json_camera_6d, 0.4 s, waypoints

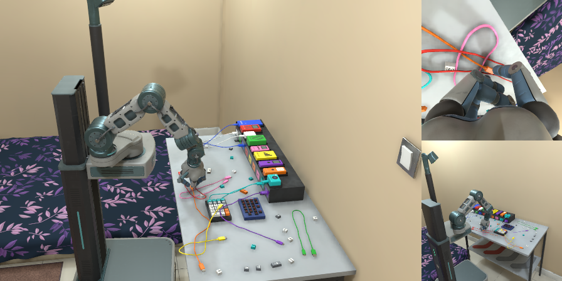R -87 198 1969, -9 64 77, -17 -77 62, 0, tips 0 21 128, 16 0 157, 0 -19 96, -16 0 157. Base. Camera 1115, 2 -89 -46
{"arm": {"position": [-0.087, 0.198, 1.969], "rotation": [-0.982, 0.073, -0.172, -0.165, -0.769, 0.618], "gripper": 0.000, "thumb": [0.000, 0.021, 0.128], "index": [0.016, 0.000, 0.157], "middle": [0.000, -0.019, 0.096], "ring": [-0.016, 0.000, 0.157]}, "base": [0.000, 0.000, 0.000]}

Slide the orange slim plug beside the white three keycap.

{"arm": {"position": [-0.087, 0.206, 1.973], "rotation": [-0.983, 0.074, -0.171, -0.165, -0.768, 0.619], "gripper": 0.000, "thumb": [0.000, 0.027, 0.122], "index": [0.016, 0.000, 0.157], "middle": [0.000, -0.023, 0.098], "ring": [-0.015, 0.000, 0.157]}, "base": [0.000, 0.000, 0.000]}
